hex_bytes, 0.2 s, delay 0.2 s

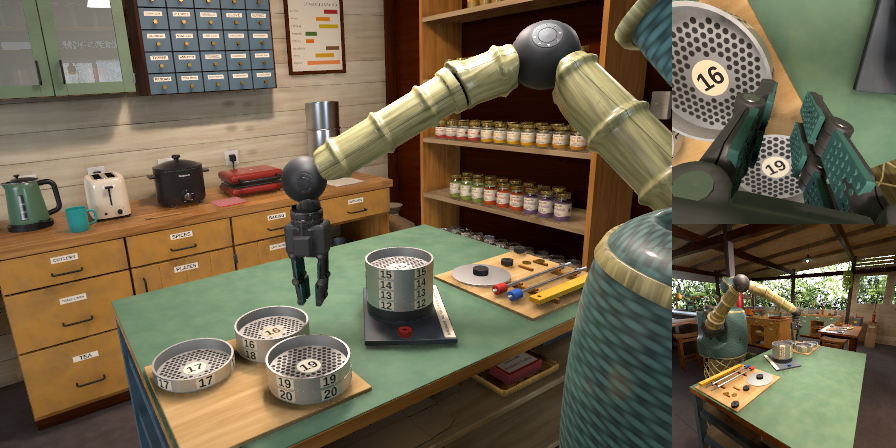R -70 402 922, 0 100 0, 97 0 -24, 24. Camera 529, -2 27 96, 100 6 0

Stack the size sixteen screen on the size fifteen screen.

7EE7EE85C800800800C89
